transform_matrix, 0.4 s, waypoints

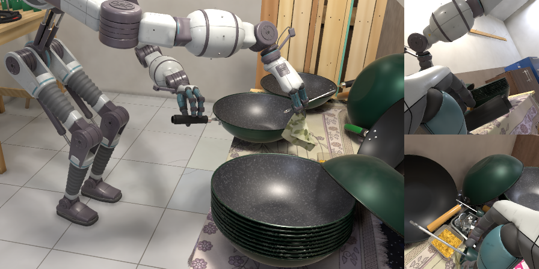R 996 -69 783, 22 42 -88, 64 -74 -20, 25, tips 22 33 153, 30 79 155, 6 79 155. L 620 -94 664, 47 -62 -62, -58 31 -75, 53, tips 21 -21 153, 30 -94 155, 6 -95 154. Base. Camera 1251 -1411 1347, -36 81 -46, 91 42 2
right matrix: 0.738 0.640 0.216 0.996 0.520 -0.742 0.422 -0.069 0.430 -0.199 -0.881 0.783; gripper: 0.025; thumb: 0.022 0.033 0.153; index: 0.030 0.079 0.155; middle: 0.006 0.079 0.155
left matrix: -0.665 -0.578 0.472 0.620 -0.716 0.313 -0.624 -0.094 0.213 -0.753 -0.622 0.664; gripper: 0.053; thumb: 0.021 -0.021 0.153; index: 0.030 -0.094 0.155; middle: 0.006 -0.095 0.154
base: 0.000 0.000 0.000

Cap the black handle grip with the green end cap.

right matrix: 0.737 0.640 0.217 0.997 0.520 -0.742 0.424 -0.069 0.432 -0.200 -0.879 0.746; gripper: 0.010; thumb: 0.024 0.056 0.147; index: 0.030 0.065 0.150; middle: 0.006 0.071 0.152
left matrix: -0.666 -0.577 0.473 0.619 -0.715 0.313 -0.625 -0.094 0.213 -0.755 -0.621 0.664; index: 0.029 -0.094 0.155
